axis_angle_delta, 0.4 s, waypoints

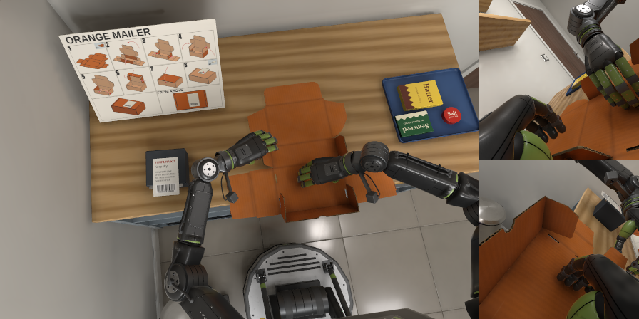R 456 -18 17, 0 2 -100, -2 100 2, 77, tips 15 0 124, 21 92 125, 4 92 125, -12 92 122, -27 91 108. L 563 129 59, 21 -54 -82, -28 76 -58, 33, tips 15 -23 124, 21 -70 125, 4 -71 125, -12 -70 122, -27 -73 109. Base. Camera 309 257 1026, 24 -4 -97, -13 -99 1

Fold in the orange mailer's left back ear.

right position: -0.1 -0.2 -1.0; rotation: -0.38 0.84 0.38 0.3; gripper: 6.2; thumb: -0.2 0.6 0.1; index: 0.0 0.0 0.0; middle: -0.1 0.0 0.1; ring: 0.0 0.0 0.0; little: 0.0 0.2 -0.1
left position: -0.5 -4.0 1.0; rotation: 0.55 0.13 -0.83 14.2; gripper: 3.1; thumb: 0.0 -0.2 -0.1; index: 0.0 0.0 0.1; middle: 0.0 0.0 0.0; ring: 0.0 0.0 0.0; little: 0.0 0.0 0.0
base: 0.0 0.0 0.0
